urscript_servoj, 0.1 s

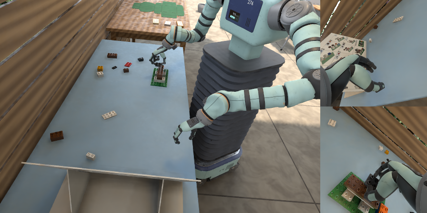R joints -2 21 -17 125 32 -107 93, 362 -231 840, -1 19 -98, 84 -53 -11, 17, tips 14 19 91, 14 58 91, 5 38 53. L joints 44 64 -67 93 51 -43 62, 510 300 831, 0 0 -100, -99 17 0, 41, tips 12 -12 104, 18 -66 105, 3 -66 106. Torso joints 310. Base. Camera 885 720 1448, -39 -66 -65, -89 45 9
servoj([-0.0413, 0.3692, -0.3024, 2.1816, 0.5550, -1.8722, 1.6220]) # right
rq_move(202) # right
set_thumb([0.014, 0.019, 0.091]) # right
set_index([0.014, 0.058, 0.091]) # right
set_middle([0.005, 0.038, 0.053]) # right
servoj([0.7670, 1.1108, -1.1617, 1.6301, 0.8839, -0.7486, 1.0767]) # left
rq_move(124) # left
set_thumb([0.012, -0.012, 0.104]) # left
set_index([0.018, -0.066, 0.105]) # left
set_middle([0.003, -0.066, 0.106]) # left
set_torso([0.310])
set_base([0.000, 0.000, 0.0000])

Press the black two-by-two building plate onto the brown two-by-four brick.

servoj([-0.0691, 0.3596, -0.3483, 2.1816, 0.5034, -1.8306, 1.6290]) # right
rq_move(251) # right
set_thumb([0.014, 0.024, 0.089]) # right
set_index([0.015, 0.051, 0.088]) # right
servoj([0.7682, 1.1109, -1.1617, 1.6300, 0.8853, -0.7498, 1.0765]) # left
set_index([0.017, -0.066, 0.105]) # left
